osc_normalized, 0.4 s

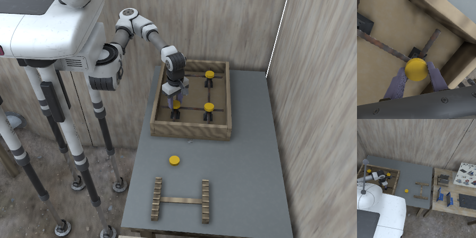R 507 80 98, 0 0 -100, -71 -70 0, 42. Base. Camera 596 -930 1070, -5 68 -73, 100 8 1

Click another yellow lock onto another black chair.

[0.000, 0.000, -0.096, 0.000, 0.000, 0.000, 0.42, 0.000, 0.000, 0.000]
